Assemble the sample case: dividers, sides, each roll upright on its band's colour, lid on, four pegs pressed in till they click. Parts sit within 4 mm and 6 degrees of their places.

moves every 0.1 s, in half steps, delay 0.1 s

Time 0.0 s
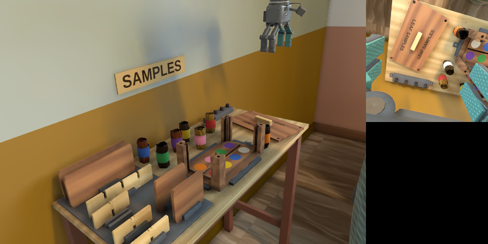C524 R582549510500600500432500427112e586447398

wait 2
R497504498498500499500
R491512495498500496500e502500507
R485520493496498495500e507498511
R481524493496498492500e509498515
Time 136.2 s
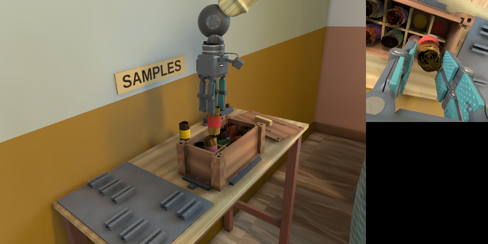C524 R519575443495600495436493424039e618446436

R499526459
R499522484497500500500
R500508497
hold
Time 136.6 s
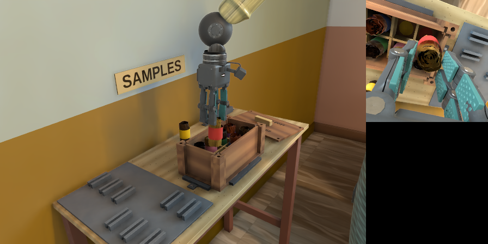C524 R519579438495600494436492424039e616446434

hold
R500516497499500502500
R500534497
R500546500
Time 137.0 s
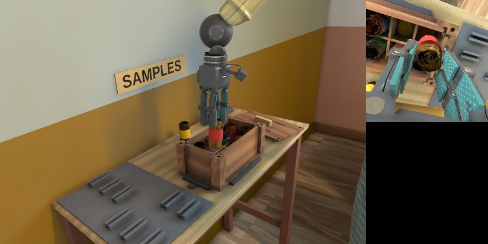C524 R519582437495600493436491424039e615447435

R500550500
R500554500
R500552500
R500544500
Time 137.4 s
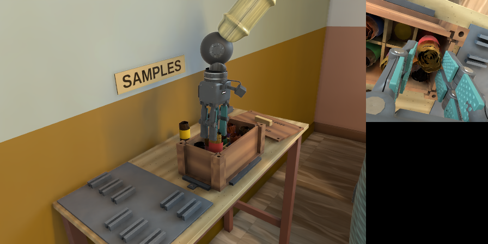C524 R519594438495600493436491424039e606450437

R501534498e481512511
R501526498
R500524500
R498522499
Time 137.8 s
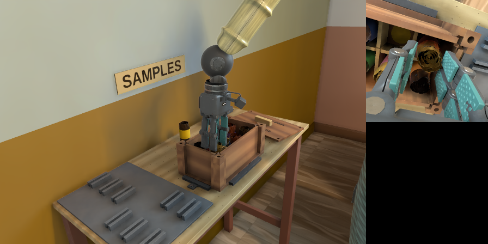C524 R519601438494600493436491424039e602453439

R500520497
R501512498
hold
hold
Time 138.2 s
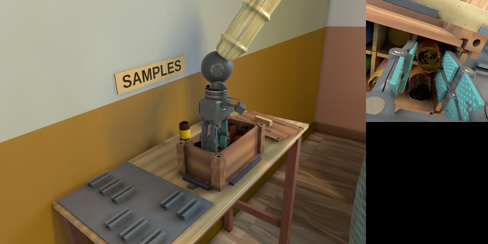C524 R519604437494600493436491424039e600454439

R500500500500500500504
hold
hold
hold
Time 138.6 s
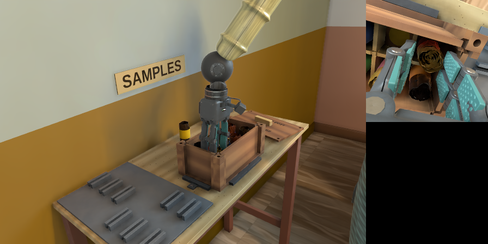C524 R519604437494600493436491424043e600454439

R498496499
R498480499
R500462500
R498450509
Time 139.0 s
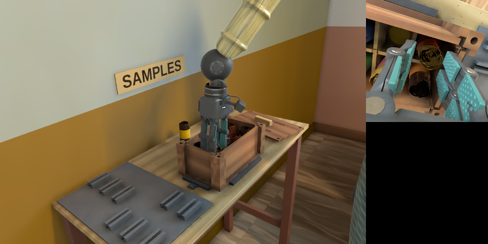C524 R519601437494600493436491424043e601453439

R493450522
R482466552501500498500
R474484579504500498500
R471500594505500496500e485526539
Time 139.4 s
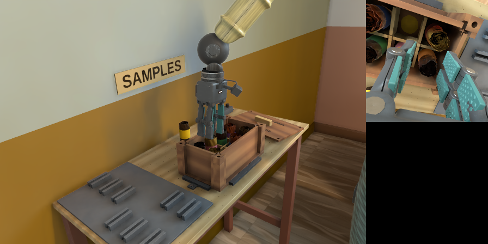C524 R516592448495600494436492424043e606452441

R469504595
R471508596502502497500
R471508596505500496500
R469510595505500496500
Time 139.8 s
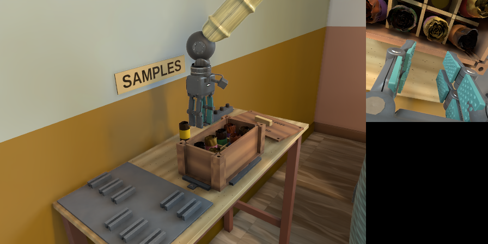C524 R510593466497600496435495424043e604458449

R469510595504500498500
R471508594504500498500
R474508586504500498500e477536533
R477506568e482530527
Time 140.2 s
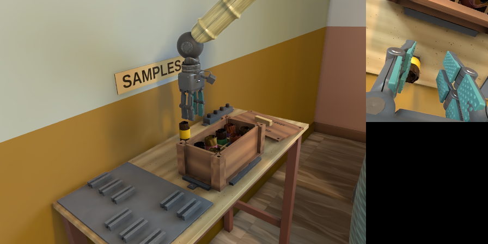C524 R504595486499600498435498424043e598466457

R483504548503500500500e487522517
R492502524e492510507
R498500506503500500500e497502500
hold
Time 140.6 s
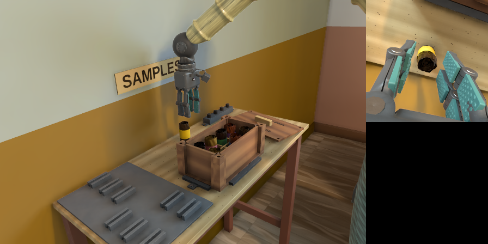C524 R501596495500600499435499424043e595471461

hold
R488512503502500501514
R477526510
R474544510
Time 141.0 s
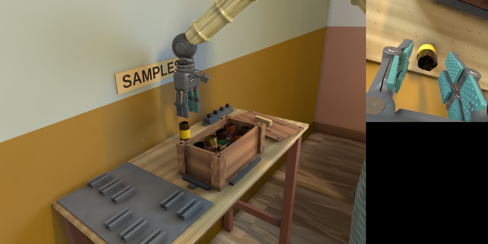C524 R500597495500600500435500424057e594471461

R478554508
R485550506
R493540502
R498522499
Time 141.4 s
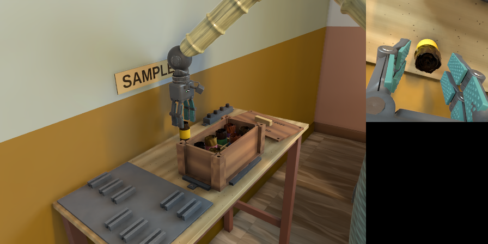C524 R495609497500600500435500424057e586479464

R501506498
hold
hold
R500500500500500500479
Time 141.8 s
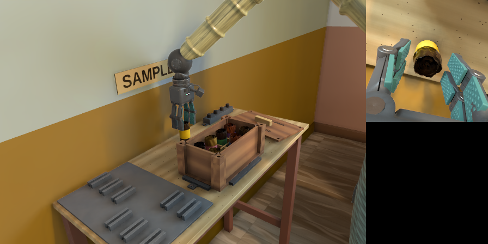C524 R496609497500600500435500424057e586479464

hold
hold
hold
R498496499
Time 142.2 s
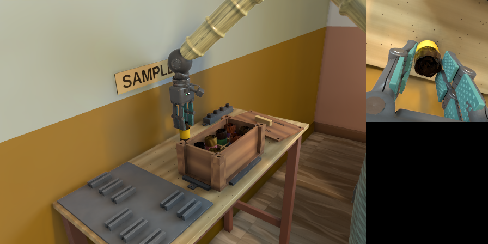C524 R496610497500600500435500424039e586479464

R498478499500500500496
R501456498
R504430495e529470489
R507414488e538462484
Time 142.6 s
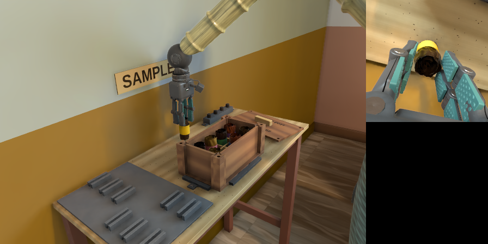C524 R496603497500600500435500424038e587477463

R515410474e544452473
R527418458e547448466
R538432441e549444460
R546452427e549446457
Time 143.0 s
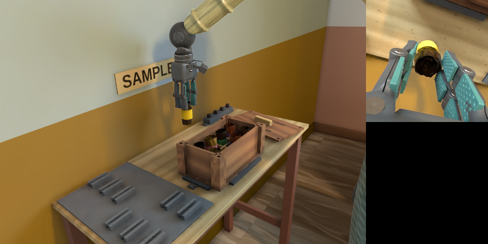C524 R500585490499600500435500424038e596467457

R550470420e547452456
R552480416e546456457
R553484415e543458457
R553486415e544460456
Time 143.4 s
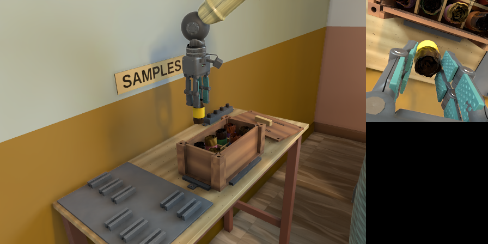C524 R512579471499600501435500424038e609454445

R553488415e543464455
R555488416e543466455
R554494418e539470457
R549504424e531476460
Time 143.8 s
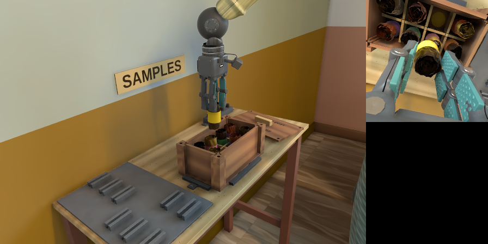C524 R523577455499600501435500424038e616448437

R533518447e513488477
R516526472
R506520489
hold
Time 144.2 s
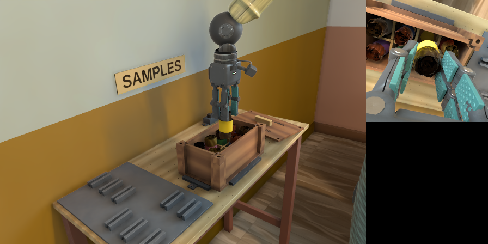C524 R529581446500600500435500424038e619444431

hold
hold
R499516502
R499534502
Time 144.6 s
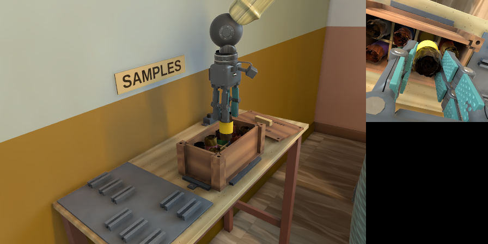C524 R529581446500600500435500424038e619444432

R499546502499500502500
R498550499499500502500
R500552500
R500550500
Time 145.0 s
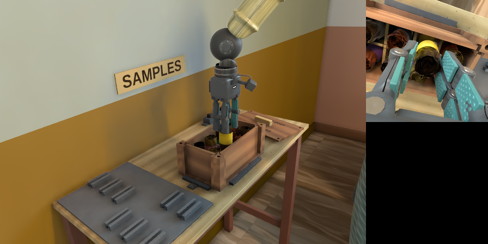C524 R529591446499600499435499424038e613447434

R498544499
R501536498
R501528498e481512511
R501522498
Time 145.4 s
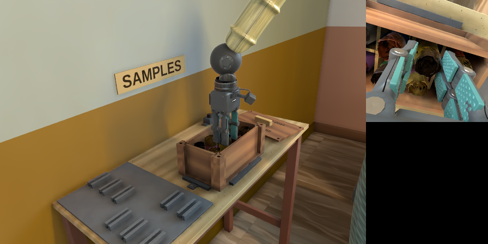C524 R529601446499600499435499424038e605450435

R500520500
R498520499
R498512499
hold
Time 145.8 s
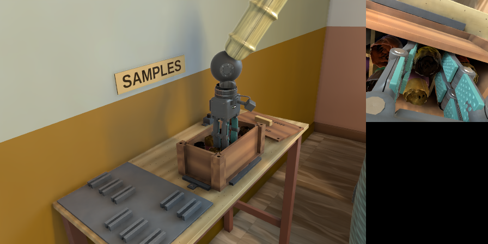C524 R529605446499600499435499424038e602452437

hold
R500500500500500500510
R500500500500500500504
hold
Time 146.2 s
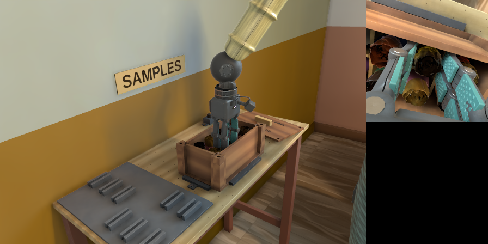C524 R529605446499600499435499424046e602452437

hold
R500496500
R498480499
R500460500
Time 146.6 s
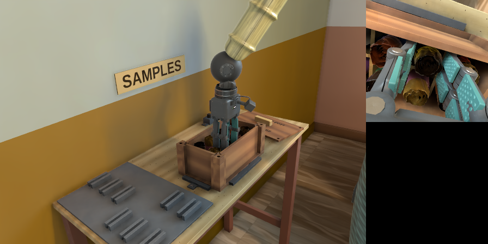C524 R528604446499600499435499424042e603451437

R509448507500502500500
R521448522
R544464544500504500500
R564484565501508498500e567496524
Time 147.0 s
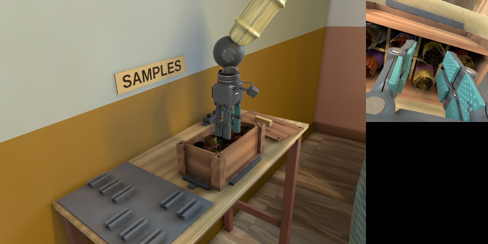C524 R532594449499600500434499425042e611448436

R574498575501508498500e564502532
R574504575498508499500
R575506573498508499500
R576506574501508498500
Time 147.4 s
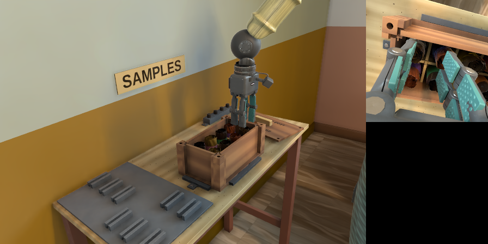C524 R549594467499600499429498429042e629449444

R576506574501508498500
R575506573501508498500e556510523
R574506575501508498500e556512523
R575506576501508498500e554512519
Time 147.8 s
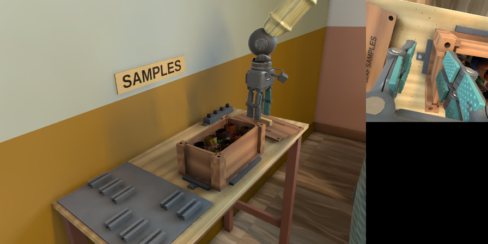C524 R565595483499600499425498433042e642451449

R575506576502508497500e551512519
R575506576502508497500
R574504575501508498500
R570504569501508498500
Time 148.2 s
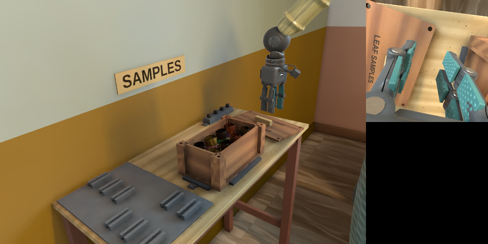C524 R581596499500600499422499438042e654454454

R556504556501506498500
R538504539501504498500e525510510
R520502520e514506505
R507498508
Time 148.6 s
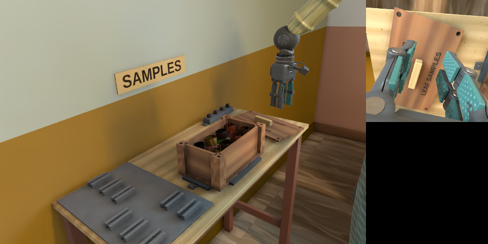C524 R590597508500600499420499440042e661457456

hold
hold
R491510511500500500494
R482522524
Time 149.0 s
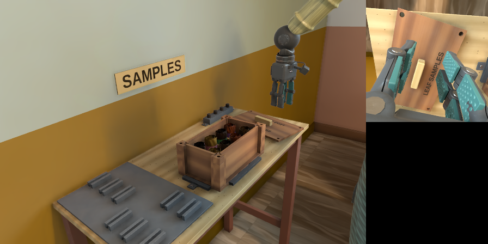C524 R590597508500600499420500440042e660457456

R471536538
R463544547
R461550551503500500500e450538555
R465556549e452540552
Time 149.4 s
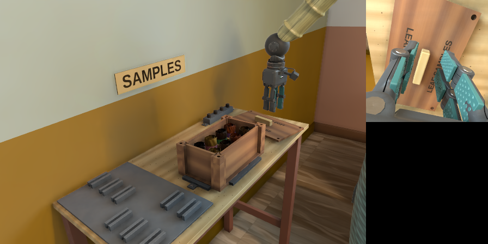C524 R583606518501600499420500440036e650464467

R472558536
R480558525
R487550513
R495538504
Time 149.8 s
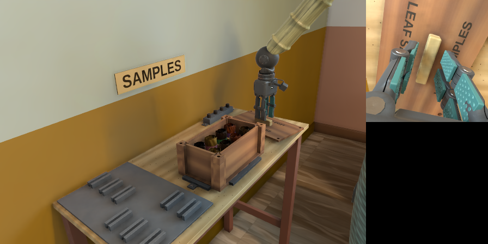C524 R578619524501600500420500441036e641471476

R500520500
hold
hold
hold
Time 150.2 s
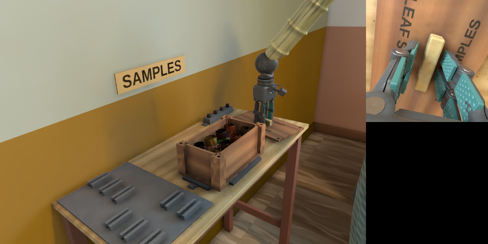C524 R578621525500600500420500441036e640473477

R498500499
hold
R498500499
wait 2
R498498499500502500474
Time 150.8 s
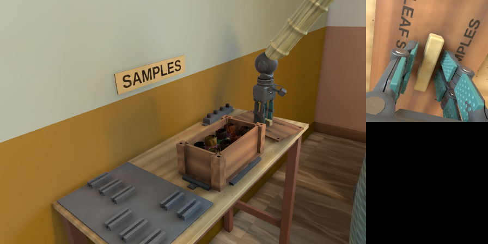C524 R578622525500600500420500440036e640473477

hold
R498500499500500500500
hold
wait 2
R500488500500496500500
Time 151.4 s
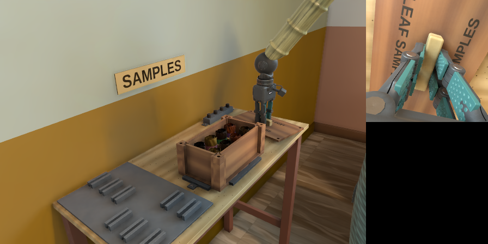C524 R578622524500600500419500441018e640473477

R500470500500490500500
R500448500500480500500e540488488
R498434499500472500500e551488486
R498432496500466500500e554488486
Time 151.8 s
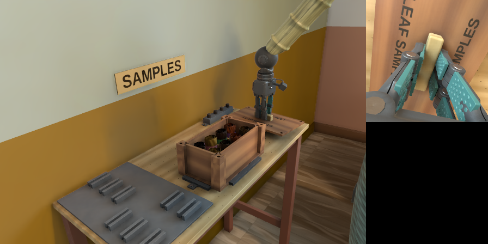C524 R578613524500600500428500430018e647470474

R494434495500464500500e548490487
R487438490500464500500e540492488
R481440483500464500500e533492487
R474446475500464500500e523494490
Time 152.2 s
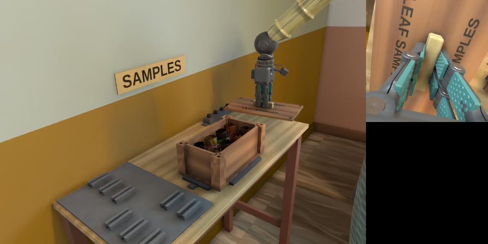C524 R576601523500600500447500415018e654469472

R468454470500464500500e513496493
R461464465500464500500e505498496
R457474461500464500500
R453482459500464500500
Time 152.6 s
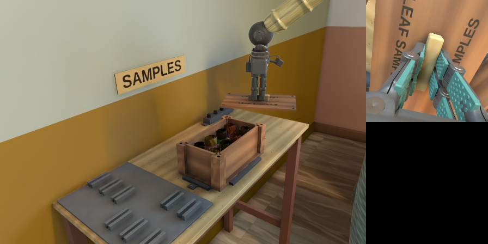C524 R568592515501600500475500403018e657467470

R453490456499464502500
R453494456499464502500
R455494457500466500500
R455494457500464500500e483506509
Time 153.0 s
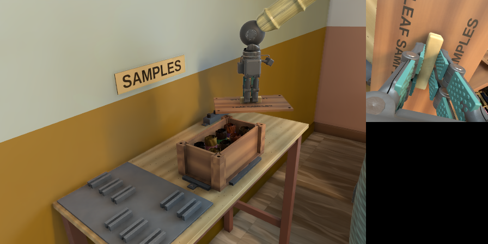C524 R558591506501600500502500400018e652468471

R453496456500464500500e483510512
R453496456499464502500
R453494456499464502500
R453494456500464500500
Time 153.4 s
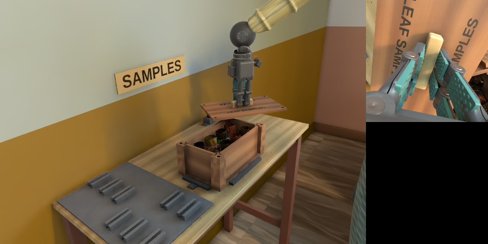C524 R548590497500600500529500404018e647470473

R453494456500464500500
R453494456499464502500
R455494457499464502500e471510511
R455494457500464500500e470510510
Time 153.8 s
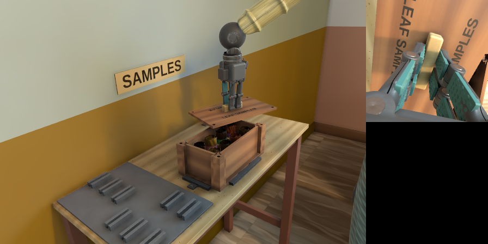C524 R539590489500600500551500414018e642470474

R452496458500464500500
R455496460500466500500
R463494463499470502500
R472494474500480503500
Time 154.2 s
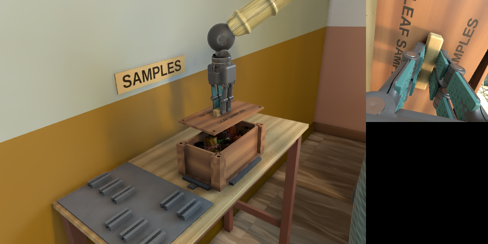C524 R529589480501600500572500430018e634472476

R487496487
R497498498500498500500
hold
hold
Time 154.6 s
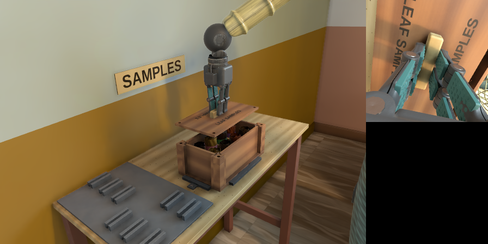C524 R527589478500600500576500435018e632472476

R500496480502502501500
R502494458504502501500
R503492447506500502500e494476475
R503490444506500502500e496478476
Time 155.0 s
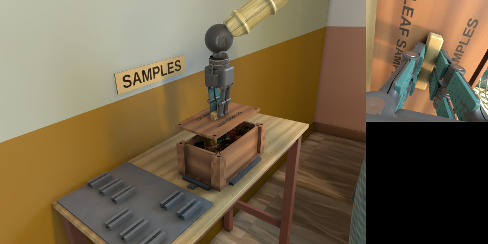C524 R527589473499600502576502435018e631470473

R506492444503502502500e495476474
R504492445503502502500
R502496448
R500502457503498500500
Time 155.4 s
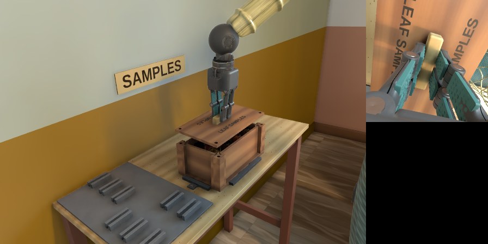C524 R528588460497600506575506434018e629463466

R500512474
R499516489500496500500
R498514496
R500510497
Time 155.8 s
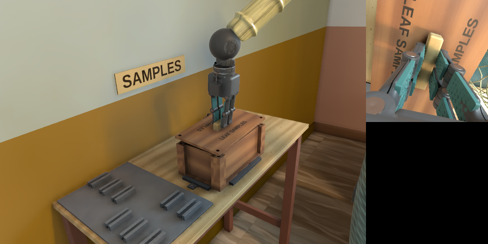C524 R528591456497600506576506436018e626463465

R501506496
R501502493
R502498491
R502498491
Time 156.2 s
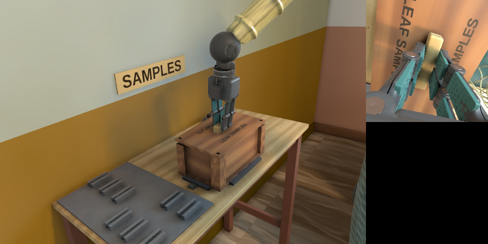C524 R528593455497600506576506436018e625463465

hold
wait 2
R500498500
R500498503
R499500504499500502500
